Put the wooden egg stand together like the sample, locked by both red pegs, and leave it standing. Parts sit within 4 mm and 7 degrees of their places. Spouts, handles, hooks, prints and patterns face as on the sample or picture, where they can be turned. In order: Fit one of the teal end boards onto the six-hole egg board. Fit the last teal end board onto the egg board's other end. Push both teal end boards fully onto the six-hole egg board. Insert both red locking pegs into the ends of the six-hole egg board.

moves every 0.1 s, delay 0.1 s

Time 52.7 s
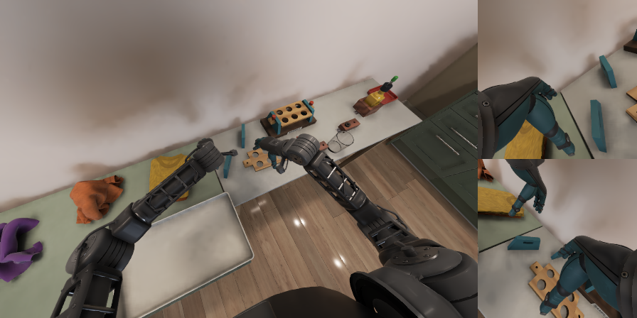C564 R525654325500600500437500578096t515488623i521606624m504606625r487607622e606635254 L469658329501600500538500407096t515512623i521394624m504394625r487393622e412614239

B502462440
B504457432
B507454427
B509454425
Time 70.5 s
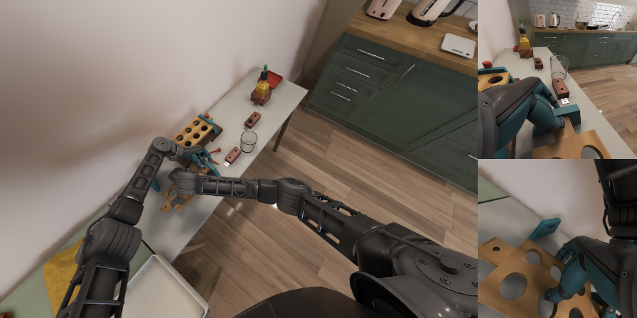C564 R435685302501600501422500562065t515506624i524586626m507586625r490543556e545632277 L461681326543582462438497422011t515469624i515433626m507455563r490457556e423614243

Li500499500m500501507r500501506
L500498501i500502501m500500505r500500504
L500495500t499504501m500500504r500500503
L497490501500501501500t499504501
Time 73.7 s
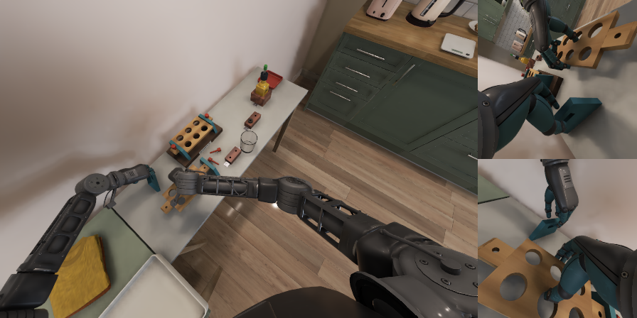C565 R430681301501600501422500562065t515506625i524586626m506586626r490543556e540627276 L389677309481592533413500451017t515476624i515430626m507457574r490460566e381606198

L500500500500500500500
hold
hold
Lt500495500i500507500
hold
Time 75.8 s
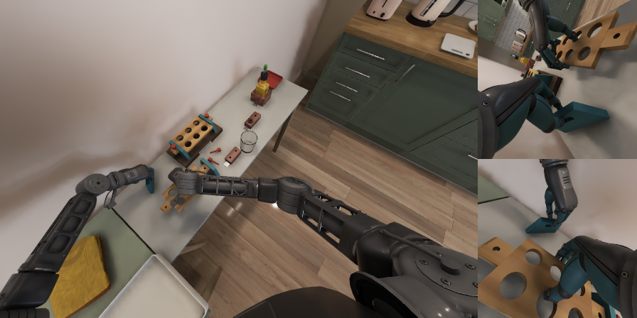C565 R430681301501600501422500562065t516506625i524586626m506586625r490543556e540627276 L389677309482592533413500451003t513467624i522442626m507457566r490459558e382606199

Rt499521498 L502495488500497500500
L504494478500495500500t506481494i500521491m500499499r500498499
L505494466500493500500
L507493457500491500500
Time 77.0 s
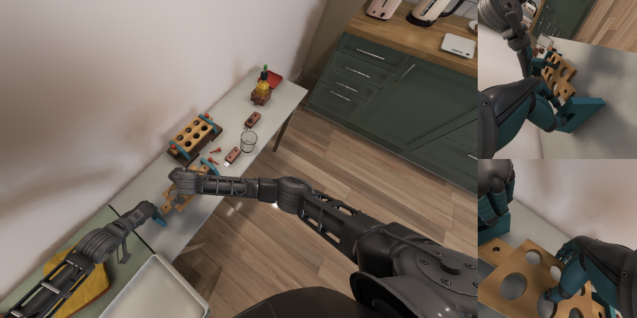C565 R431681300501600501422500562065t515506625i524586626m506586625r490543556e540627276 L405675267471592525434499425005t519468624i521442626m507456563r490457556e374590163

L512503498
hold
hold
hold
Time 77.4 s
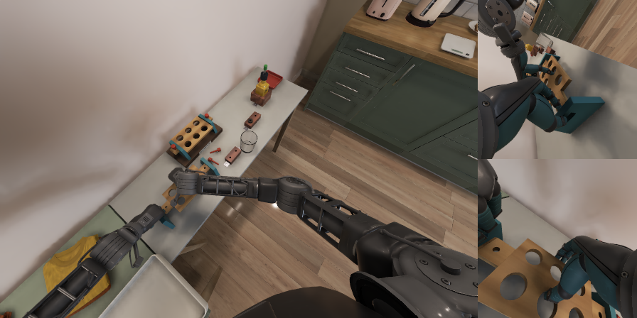C565 R431681301501600501422500562065t515506625i524586626m506586625r490543556e540627276 L411676265470592524437499422005t519468624i521442626m507456563r490457556e375592162

hold
L500500501501500500500
L501500501
L502500502503499501500
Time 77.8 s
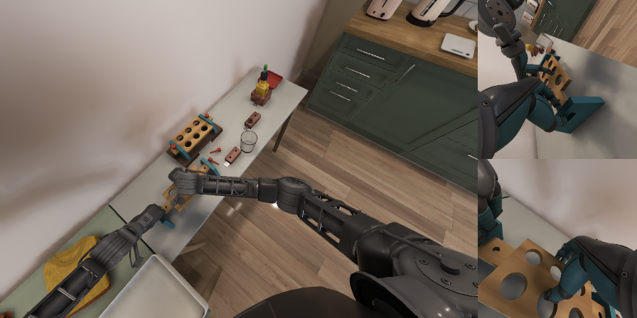C565 R431681301501600501422500562065t515506625i524586626m506586625r490543556e540628276 L411676265470592524437500422005t519468624i521442626m507456563r490457556e375592162

L502500503504499501500
L502500503504499501500
L502500504503499501500
L504500505
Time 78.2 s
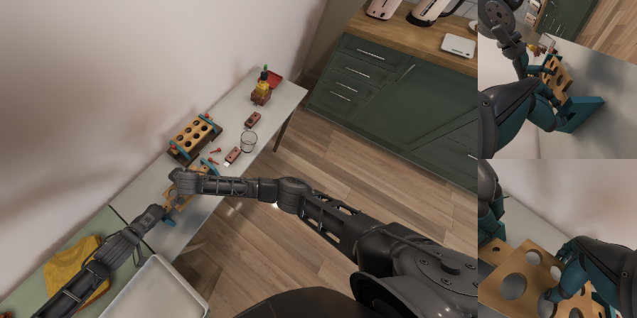C565 R430681301501600501422500562065t515506625i524586626m506586625r490543556e540627276 L412676267468590528438503422005t519468624i521442626m507456563r490457556e376594161

L505500507
L505500508
L505500506e500504506
L503500503
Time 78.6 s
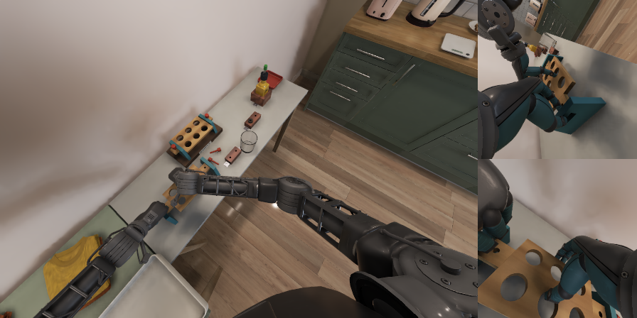C565 R431681301501600501422500562065t514506624i524586626m506586625r490543556e540628276 L414676269468590529438503421005t519469624i521442626m507456563r490457556e377597163

R499499499 L501501502501500500500
R499500498t503520499i499491500m501489498 L500501501
R499500498 L499501500
L499501500
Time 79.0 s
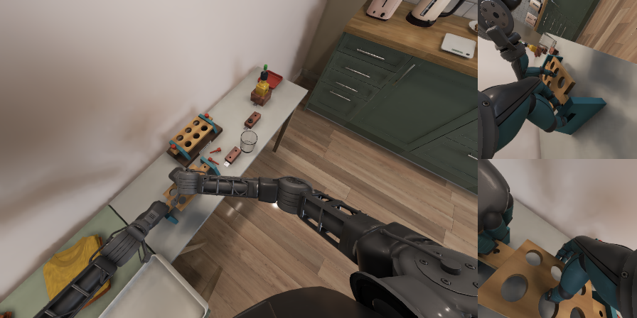C564 R436685303501600502422500562065t513506624i523586626m506586625r490543556e545631278 L419680272468590529438503421005t519469624i521443626m507456563r490457556e382601166

L499501500
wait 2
Lt502490497i499512496
Lt500501500i500501500
Lt500502500i500498500
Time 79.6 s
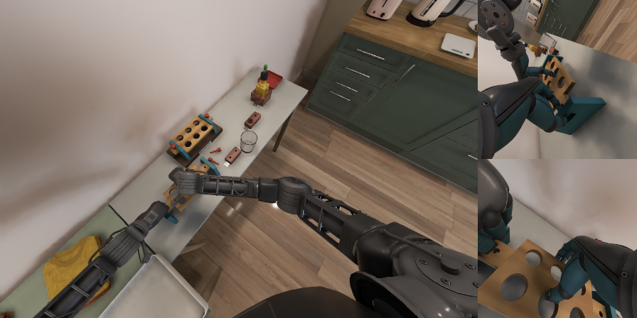C564 R436685303501600502422500562065t514506625i523586626m507586625r490543556e545631278 L419681271468590529438503421005t519469624i520443626m507456563r490457556e382601165

Lt500503500i501495500
Lt499504500i499489500m500501503r500501502
Rt503521499 Lt497504500i498488500m500500506r500501505
Lt496502499i495491499m500501507r500501505
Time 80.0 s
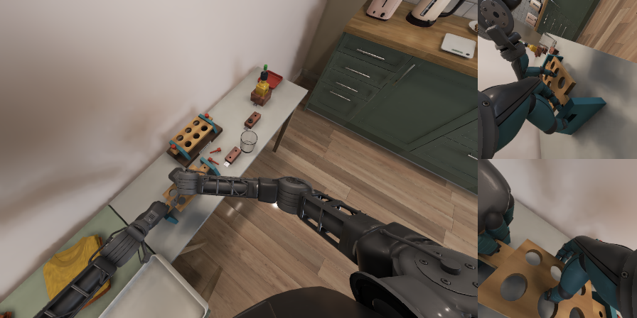C564 R435685303501600501422500562065t514506625i523586626m507586625r490543556e545631278 L419681271468590529438504421012t519475625i521439626m507456564r490457556e382601165

R500500500 Li497499499m500500506r500501505
L500499500t498498500i497502500m500500505r500501505
L500496500r500501504
L499492499500501500500t500498500r500501503
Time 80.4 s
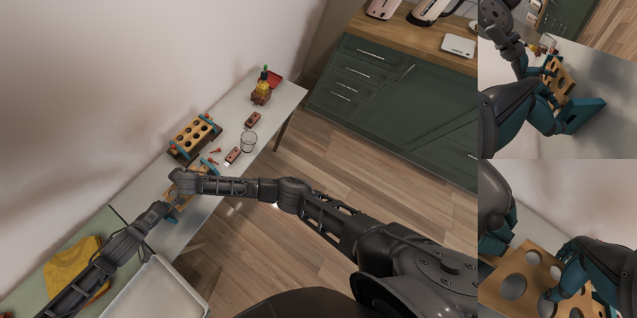C564 R435685302501600501422500562065t515506625i524586626m507586625r490543556e545631278 L419681272468590529438504421017t515476624i516432625m507457572r490459563e382601165

L498488497500504500500t500498500
L497488493499509500500t500498500
L496489489498515500500
L495493487498519501500
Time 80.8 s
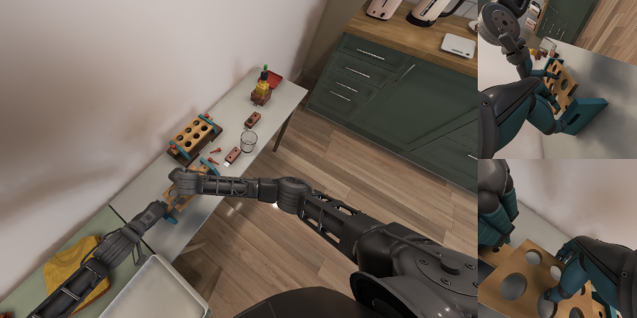C564 R435685302501600501422500562065t515506625i524586626m507586625r490543556e545631278 L418676270470590531433503425015t515474624i515433625m507456574r490460566e380596165

L496496488499519500500
L497499489499518500500
L497500489498519500500
L498502489498521500500
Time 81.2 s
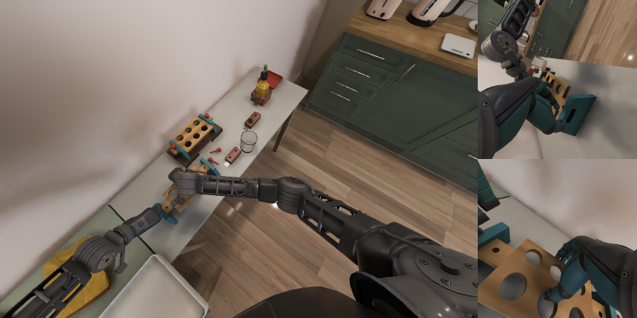C564 R435685302501600501422500562065t515506625i524586626m507586625r490543556e545631278 L417674265478591536416501446014t515473624i515433625m507456574r490460566e378587163

L500502490498522500500
L501503491498524500500
L500504494498528500500
L498506497498530500500
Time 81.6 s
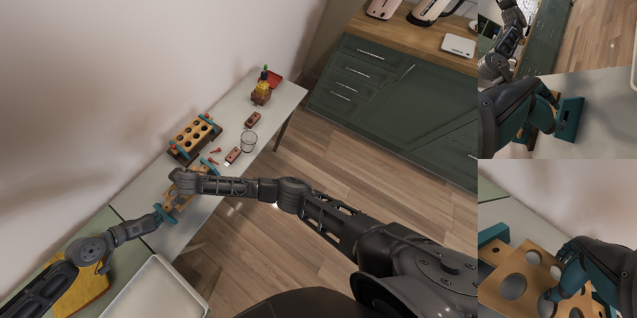C564 R435685302501600501422500562065t515506625i524586626m507586625r490543556e545631278 L417675261489592539403500475014t515473624i515433625m507456574r490460566e377586164

L495507501498531500500e500516523
L493509504498531500500
L492511507497531501500
L494513509497530501500
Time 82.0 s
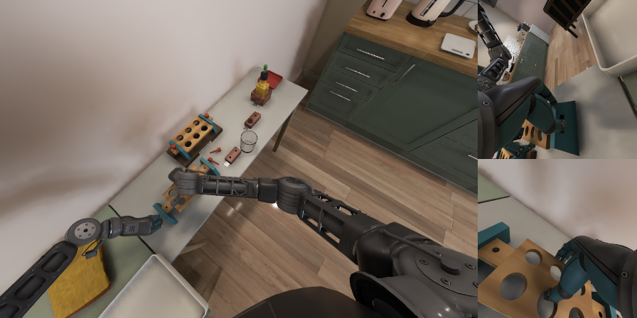C565 R430681301501600501422500562065t516506625i524586626m507586625r490543556e540628276 L410675259507593537402500520014t515473624i515433625m507456574r490460566e373589171

L496512510498526501500
L498509508498521501500
L500506505498514501500
L500504503499508501500
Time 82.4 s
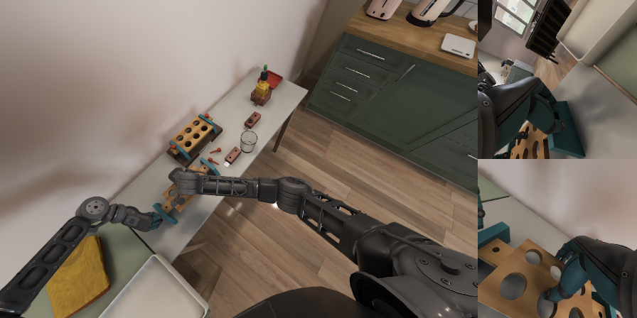C565 R431681301501600501422500562065t516506625i524586626m507586625r490543556e540628276 L409679262520594529417500555014t515473624i515433625m507456574r490460566e375597184

L500502501
L500501500500501500500
hold
hold
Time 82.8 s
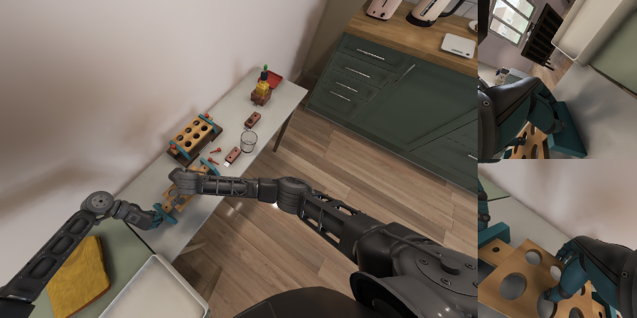C565 R430681300501600501422500562065t516506625i524586626m507586625r490543556e540628276 L409680263521594527421500561014t515473624i515433625m507456574r490460566e376599188

hold
Rt501517499i500492499m499491498 L500500500t500505500i500496500
Rt500506500i500497500m500497500 L499500501t500517500i500484500
R500497501t500499500i500501500m500501500 Li500484500
R501493502t500497500i500503500m500503500
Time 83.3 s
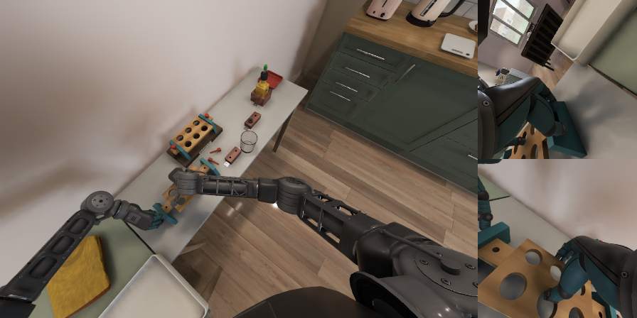C565 R431681301501600501422500562067t516505625i524587625m507587625r490543556e540628276 L409681263521594527421500561029t515484625i515423626m507456574r490460566e376599188

R503487508499500501500t500496500i500505500m500505500
R505481515498500501500t500493500i500508500m500508500r500499504
R510476526497500501500t500495500i500506500r500499505 Lt500501500
R515473534497500502500r500499505
